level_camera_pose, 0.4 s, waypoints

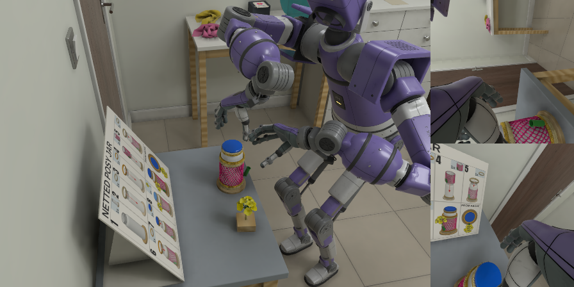R 45 599 851, -3 100 -1, -77 -1 64, 77, tips 15 1 125, 22 92 126, 4 93 126, -13 93 122. L 129 686 863, -83 55 -11, 17 6 -98, 90, tips 15 6 125, 21 -99 125, 4 -99 125, -12 -99 122. Camera 1588, 0 60 80, 100 0 0
R511650463497600499423499564077t500500500i500500500m500500500r500500500 L532672466417555489517506402090t500500500i500500500m500500500r500500500

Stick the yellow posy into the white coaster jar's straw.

R511641463497600499423499564077t499500500i500501500 L532662466417555489517506402089
